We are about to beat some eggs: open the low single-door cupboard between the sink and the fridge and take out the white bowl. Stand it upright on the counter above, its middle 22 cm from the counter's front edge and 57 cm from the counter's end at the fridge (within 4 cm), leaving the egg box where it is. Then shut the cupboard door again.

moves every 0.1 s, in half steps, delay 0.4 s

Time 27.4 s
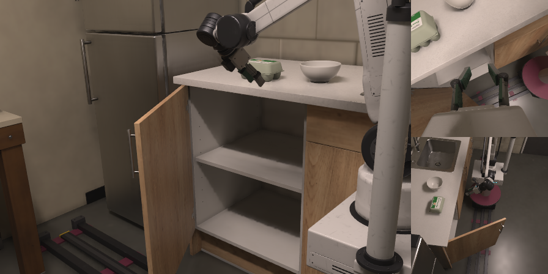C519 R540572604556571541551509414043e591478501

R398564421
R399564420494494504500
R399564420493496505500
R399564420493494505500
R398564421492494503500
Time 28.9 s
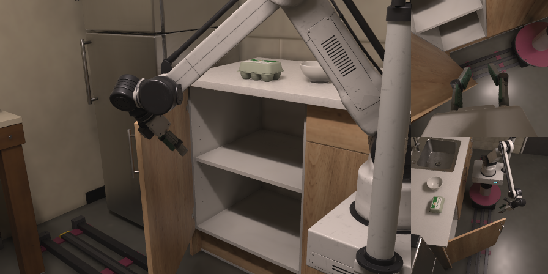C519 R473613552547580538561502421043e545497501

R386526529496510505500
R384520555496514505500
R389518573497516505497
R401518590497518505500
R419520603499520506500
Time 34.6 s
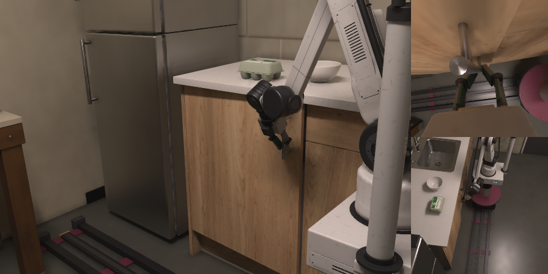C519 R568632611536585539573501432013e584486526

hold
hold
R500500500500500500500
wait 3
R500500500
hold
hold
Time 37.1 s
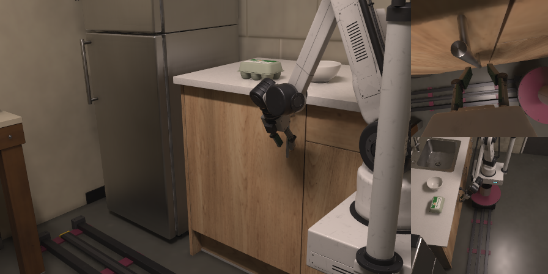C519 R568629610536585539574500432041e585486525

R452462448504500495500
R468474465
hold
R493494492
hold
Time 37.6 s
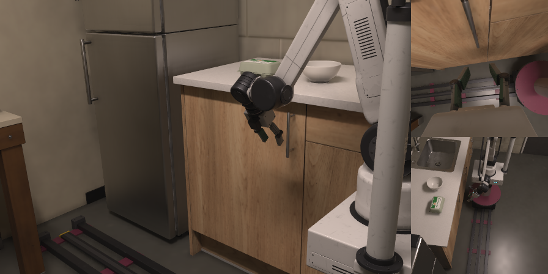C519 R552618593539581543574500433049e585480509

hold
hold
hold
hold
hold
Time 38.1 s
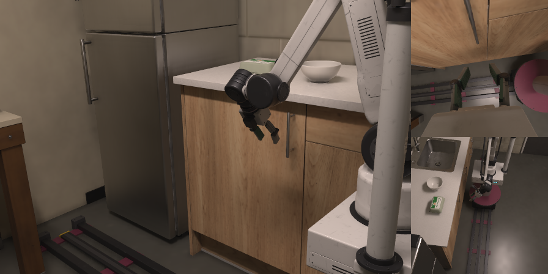C519 R550616591539581543574500432049e585480507

hold
hold
hold
hold
hold
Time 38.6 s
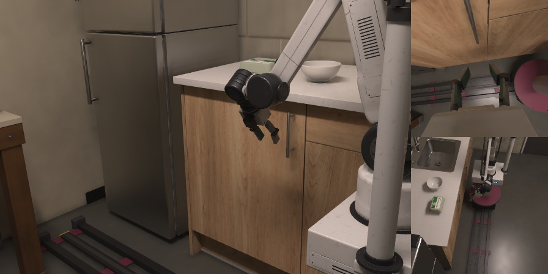C519 R550616591539581543574500432049e585480507

done
